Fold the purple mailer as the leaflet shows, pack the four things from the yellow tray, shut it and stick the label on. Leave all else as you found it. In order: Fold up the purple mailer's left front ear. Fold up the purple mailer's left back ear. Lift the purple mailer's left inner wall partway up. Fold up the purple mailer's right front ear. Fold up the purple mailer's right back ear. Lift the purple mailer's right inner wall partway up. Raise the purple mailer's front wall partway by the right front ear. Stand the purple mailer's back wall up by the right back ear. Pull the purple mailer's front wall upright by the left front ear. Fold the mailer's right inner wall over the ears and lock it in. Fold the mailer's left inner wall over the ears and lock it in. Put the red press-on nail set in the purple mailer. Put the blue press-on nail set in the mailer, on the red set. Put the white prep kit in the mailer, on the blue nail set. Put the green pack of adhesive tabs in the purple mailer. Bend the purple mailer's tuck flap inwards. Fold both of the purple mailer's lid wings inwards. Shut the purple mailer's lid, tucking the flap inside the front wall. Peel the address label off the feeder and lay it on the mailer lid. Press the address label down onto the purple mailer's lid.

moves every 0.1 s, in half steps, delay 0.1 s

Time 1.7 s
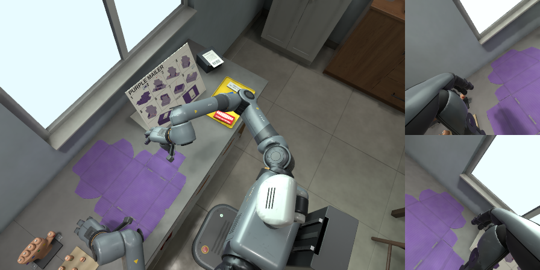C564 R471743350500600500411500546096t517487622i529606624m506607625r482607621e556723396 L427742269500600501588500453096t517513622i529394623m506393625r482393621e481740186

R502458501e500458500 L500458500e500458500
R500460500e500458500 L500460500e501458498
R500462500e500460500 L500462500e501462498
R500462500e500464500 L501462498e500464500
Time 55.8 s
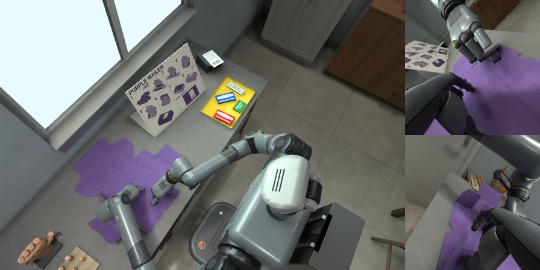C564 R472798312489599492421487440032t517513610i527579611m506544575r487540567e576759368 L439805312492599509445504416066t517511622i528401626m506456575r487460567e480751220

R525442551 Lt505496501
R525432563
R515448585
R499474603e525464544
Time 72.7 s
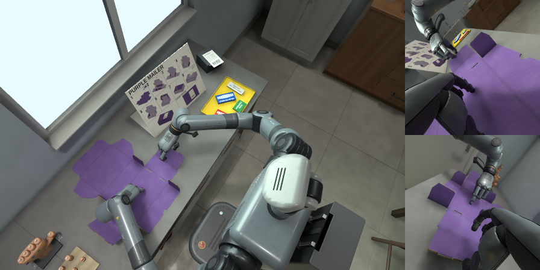C564 R475796362498599486430489430035t517510610i527579611m506544575r487540567e578745385 L440805312492599509446504416065t517511622i528403626m506456575r487460567e481751220

R482486473t502509496
R484494480
R487500487
Rt500501501
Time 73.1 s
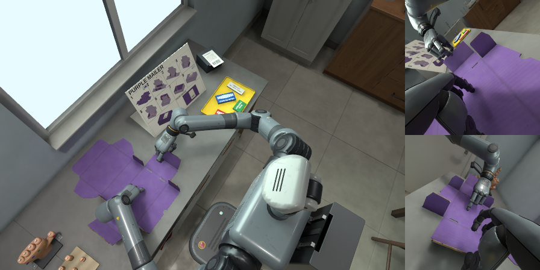C564 R473793359498599486430488430026t519518606i527579611m506544575r487540567e576744385 L439805312492599509447504416064t517510622i528403626m506456575r487460567e481751219

R497508497 L501534496
R496508499t499499502
Rt500499503
Rt500498503
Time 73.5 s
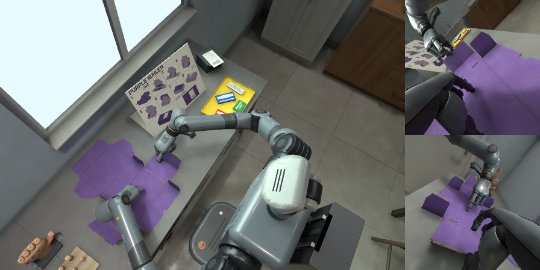C564 R473793359498599485430488430029t518516608i527579611m506544575r487540567e577744385 L439805312492599509447504416064t517510622i528403626m506456575r487460567e481751220

hold
Rt500500502
R497512501 Li499508502
R506520513t500501501
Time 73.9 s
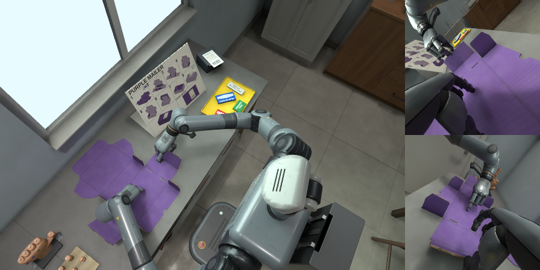C564 R473793359498599486430488430033t517512610i527579611m506544575r487540567e577744385 L439805312492599509446504416064t517510622i528403626m506456575r487460567e481751220

R515528524 Li499508501
R518534529497500501500t501502500 Li499507501
R518536534 Li500506501
R516546533t500500499 Li500505501
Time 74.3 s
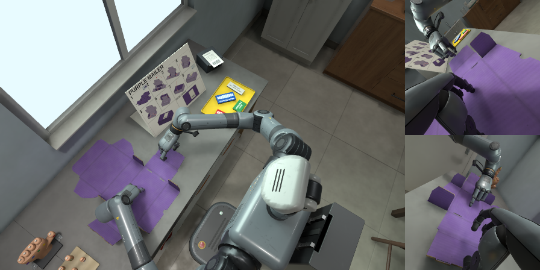C564 R477799365497599485430487430031t517514610i527579611m506544575r487540567e581745385 L439805312492599509446504416064t517510622i528403626m506456575r487460567e481751220

R511552523
R503544510
R494530498502500501500 Li500504501
R489516490508502507500
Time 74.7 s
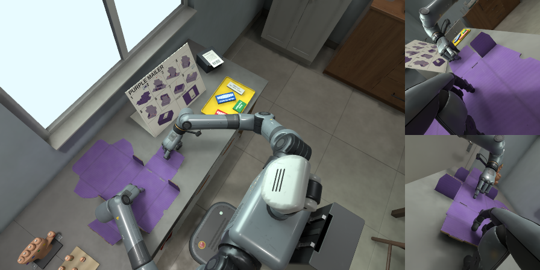C564 R479807367497599485430487430032t517513610i527579611m506544575r487540567e581747384 L439805312492599509446504416064t517510622i528403626m506456575r487460567e481751220

R484506484511502510500 Li500504500
R481498481508502507500 L501534496i500503500
R481490481 Lt502497501i500502500
R484472486
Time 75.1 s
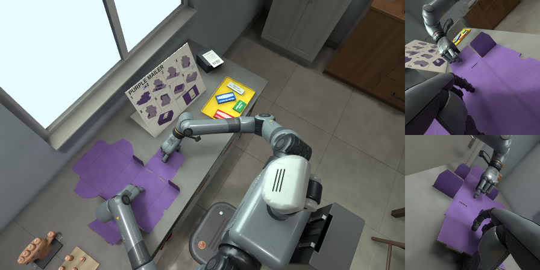C564 R476806363491599491430487430032t517513610i527579611m506544575r487540567e582748382 L439805312492599509446504416064t517510622i528402625m506456575r487460567e481751220

R485456489 Li500503501
R484442486 Li500504501
R480436478
R473434468
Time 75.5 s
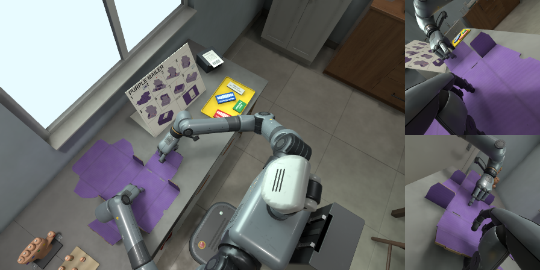C564 R474794359491599491430487430032t517513610i527579611m506544575r487540567e581746384 L439805312492599509446504416064t517510622i528403626m506456575r487460567e481751220

R465436459
R460440450
R457448445 Lt501497500
R455460445 Li500504501
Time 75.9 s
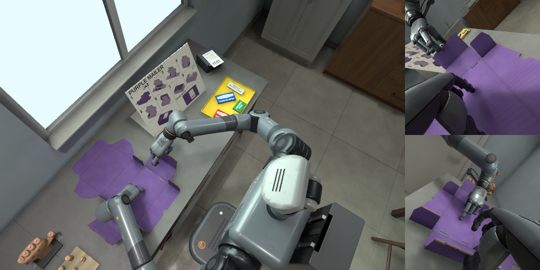C564 R467780349491599491430487430032t517513610i527579611m506544575r487540567e573744384 L439805312492599509446504416064t517510622i528403626m506456575r487460567e481751220

R457472447
R465486459 Lt501496501
R475494475
R487500489
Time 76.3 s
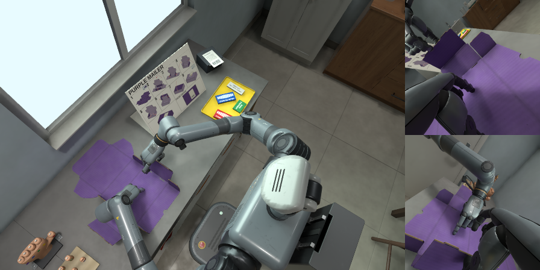C564 R460776339491599491430488430032t517513610i527579611m506544575r487540567e565744382 L439805312492599509446504416064t517510622i528403626m506456575r487460567e481751220

R492502497
hold
Li500503500
Lt501497500
R509512524
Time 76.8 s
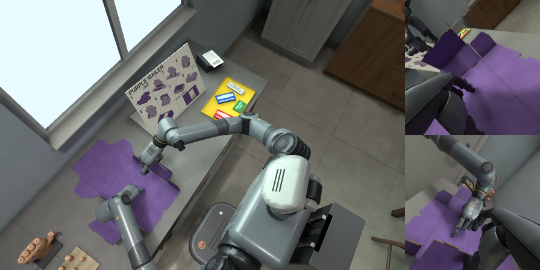C564 R460775339491599491430487430032t517513610i527579611m506544575r487540567e564744382 L439805312492599509446504416064t517510622i528402625m506456575r487460567e481751220

R529524556
R546538577501498498500t501500500 Li500505501
R550546583 Lt501497501
R547542579 Li499506502
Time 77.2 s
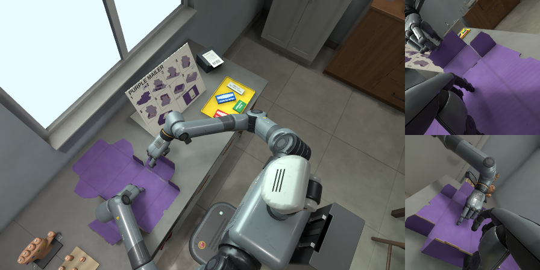C564 R469782353492599491430488429032t518513610i527579611m506544575r487540567e575744385 L439805312492599509446503416065t517510622i528402625m506456575r487460567e481751220

R541528571 Li499507502
R530494542502498501500 Li499507501
R520454503502494501500t499500500
R519442464506486502500 Lt501496501i499506501
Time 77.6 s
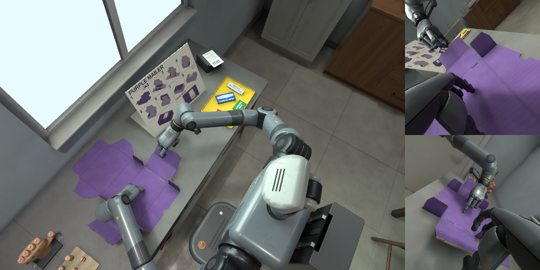C564 R477780361491599492432487428032t518513610i527579611m506544575r487540567e584741389 L440805312493599509446504416065t517511622i528403626m506456575r487460567e481751220

R528458436509480503500
R532476431509478503500
R525486445508482503500
R511494468504488501500
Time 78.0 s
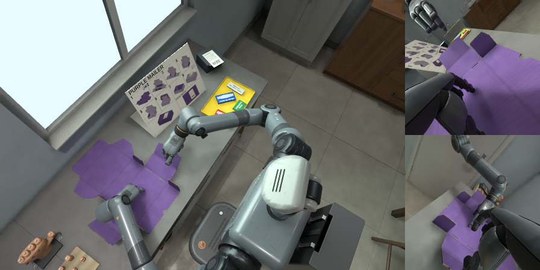C564 R484773348488599497443491418032t517513610i527579611m506544575r487540567e586740390 L439805312492599509446504416064t517510622i528403626m506456575r487460567e481751220

hold
hold
R495504502
hold
Li500506501
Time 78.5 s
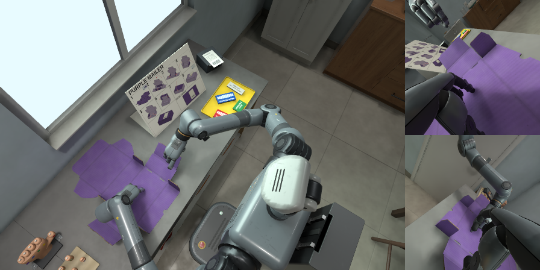C564 R485772346488599497445491417032t517513610i527579611m506544575r487540567e586740390 L440805312493599509446504416064t517510622i528403626m506456575r487460567e481751220

Rt500498503i500503505
Rt500492510i501511512
Rt500482513i502520513 Li500505501
Rt500479509i501518508
Rt500483503i501514501
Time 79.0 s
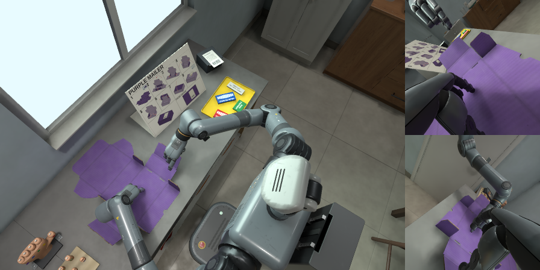C564 R485772346488599497445491417058t517497623i528599625m506544575r487540567e586740390 L439805312493599509446504416064t517510622i528403626m506456575r487460567e481751220

hold
Rt500496499
hold
hold
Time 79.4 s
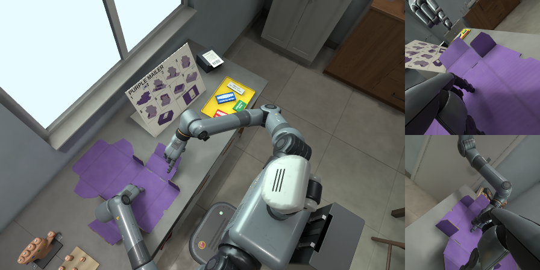C564 R485772346488599497445491417070t517488622i529606624m506544575r487540567e586740390 L439805312493599509446504416064t517510622i528403626m506456575r487460567e481751220

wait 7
Li500504500
hold
hold
Li500505501
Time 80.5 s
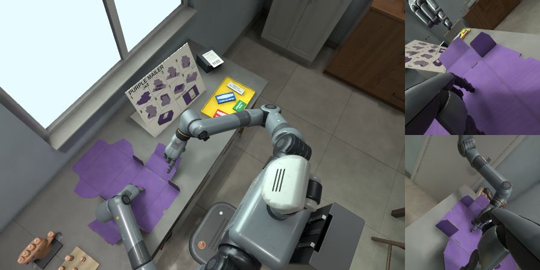C564 R485772346488599497445491417071t516487622i529606624m506544575r487540567e586740390 L439805312492599509446504416064t517510622i528402625m506456575r487460567e481751220

Li500506502
Li499507502
Li499508502
hold
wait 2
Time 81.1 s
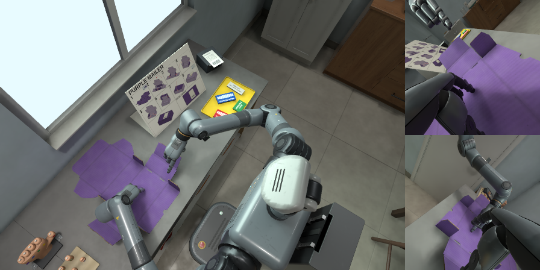C564 R485772346488599497445491417071t516487622i529606624m506544575r487540567e586740390 L439805312492599509446504416064t517510622i528403626m506456575r487460567e481751220

hold
Li500506501
hold
hold
Li500505501
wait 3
Li500504500
hold
R495506496498502499500t500512502i499495502
R495510484497508501500t500517502i499489502
R494512473496510501500t500517501i499489501 Li500506501
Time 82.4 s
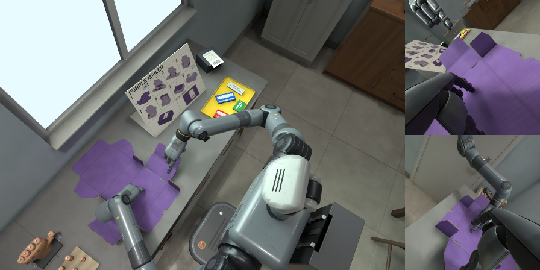C564 R485773345487599497443490418059t516497624i528601625m506544575r487540567e587741389 L439805312492599509446504416064t517510622i528402625m506456575r487460567e481751220

R496514469494512500500t500512500i499489500
R496516469493512502500t500511500i499491499 Li499507502
R496514469495510502500t500511500i499489500 Li499508502
R495514471496510501500t500510500i499489500 Li499509502
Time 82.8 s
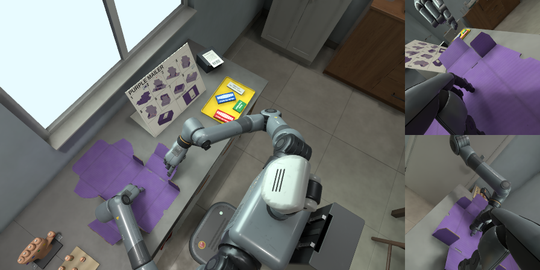C564 R485775337486599493437486424037t517512624i527587625m506544575r487540567e589745386 L439805312493599509446504416064t517510622i528403626m506456575r487460567e481751220

R495514471495512502500t500505500i499488500
R497516472495512502500t500501500i499489500
R497516472494512500500i499495500
R494518473494510500500t500501500i500496500
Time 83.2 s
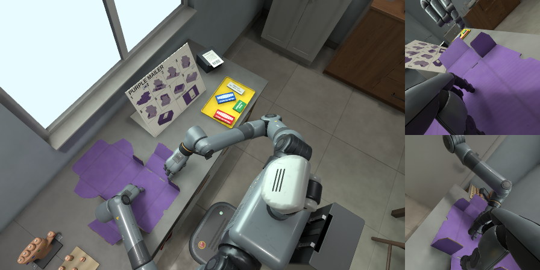C564 R485778331484598491430482431026t517517624i526574625m506544575r487540567e591749381 L440805312493599509446504416064t517510622i528403626m506456575r487460567e481751220

R494522473495510502500t500503500
R497526478497508503500t500504500
R497530484497506501500t500506499i499493499
R494534492498504499500t500502500i500499500
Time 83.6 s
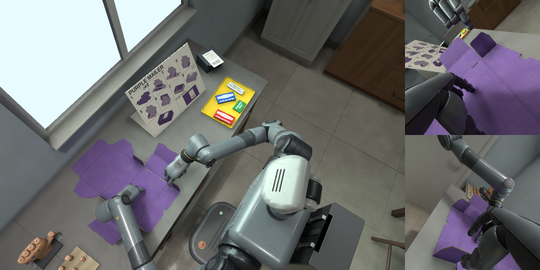C564 R485783325481598489427479436021t517520624i526571625m506544575r487540567e593753377 L440805312493599509446504416064t517510622i528403626m506456575r487460567e481751220

R495538496i500501500
R496538499
R496536501
R495532502
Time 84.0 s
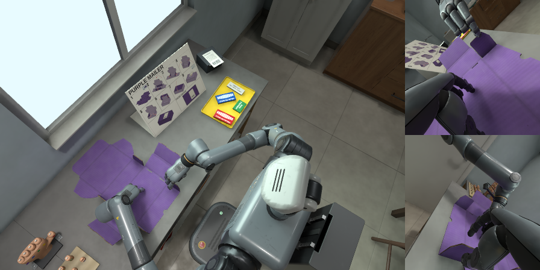C564 R485790324482598489426479436020t517521624i526572625m506544575r487540567e594755374 L440805312493599509446504416064t517510622i528403626m506456575r487460567e481751220

R497526503
R497518503
hold
hold
